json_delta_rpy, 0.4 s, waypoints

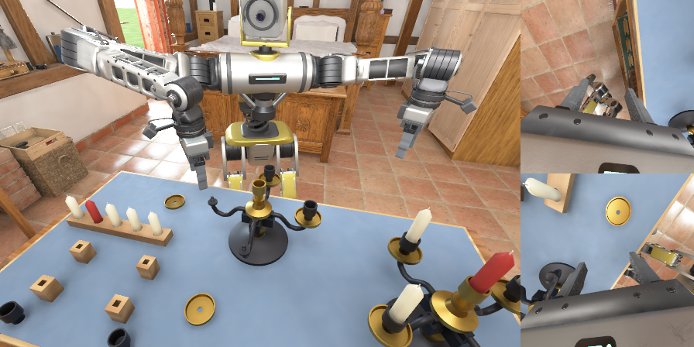R 371 -213 117, 0 0 -100, -94 -33 0, 76. L 371 341 166, 0 0 -100, 66 -75 0, 67. Base. Camera 889 -120 488, -80 10 -59, 12 99 1

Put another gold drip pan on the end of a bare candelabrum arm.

{"right": {"position": {"x": -16.4, "y": -80.3, "z": -59.9}, "rotation": {"roll": -0.4, "pitch": 0.1, "yaw": -0.6}}, "left": {"position": {"x": -0.3, "y": -0.2, "z": 0.0}}}
